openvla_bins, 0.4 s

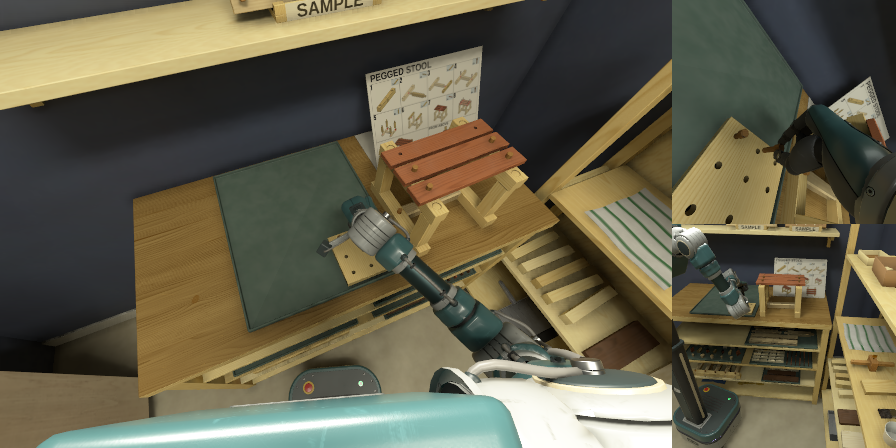R 59 2 738, 22 35 91, -37 -84 41, 1, tips 15 35 124, 16 57 125, 6 45 63, -10 42 57, -22 41 52. Base. Head -4 59. Camera 1584, 0 -51 -86

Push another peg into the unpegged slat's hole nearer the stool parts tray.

142 77 92 130 128 128 0 128 128 128 128 128 128 128 128 128 128 128 128 128 128 128 128 128 128 128 128
